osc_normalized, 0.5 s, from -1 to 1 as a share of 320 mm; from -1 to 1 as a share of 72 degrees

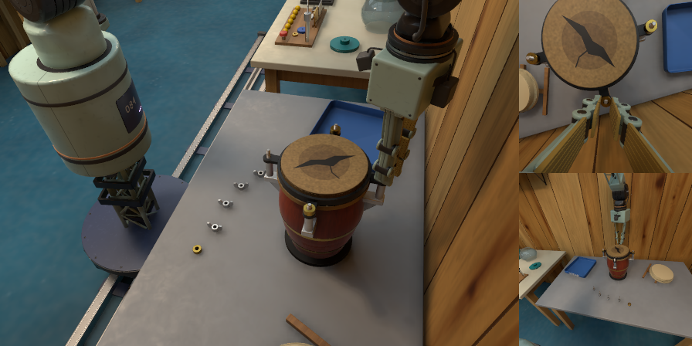R 821 -357 959, 1 0 -100, 57 82 0, 19. Base. Camera 678 -870 1470, -13 68 -72, 99 13 -7

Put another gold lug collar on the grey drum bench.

[-0.149, -0.068, 0.134, 0.002, 0.003, -0.045, 0.87, 0.000, 0.000, 0.000]
